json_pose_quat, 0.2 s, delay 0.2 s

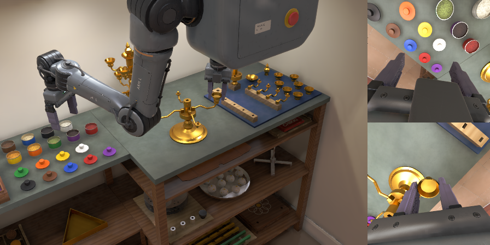R 293 -135 147, 4 3 -100, -72 -69 -5, 40. L 460 400 170, 0 0 -100, 57 -82 0, 94. Base. Camera -722 682 898, 70 -45 -56, -56 -82 -3
{"right": {"position": [0.293, -0.135, 0.147], "rotation": [0.021, -0.919, 0.392, -0.014], "gripper": 0.040}, "left": {"position": [0.460, 0.400, 0.170], "rotation": [0.002, 0.954, 0.299, 0.000], "gripper": 0.094}, "base": [0.000, 0.000, 0.000]}

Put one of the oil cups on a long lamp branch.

{"right": {"position": [0.294, -0.134, 0.139], "rotation": [0.022, -0.919, 0.393, -0.014], "gripper": 0.030}}
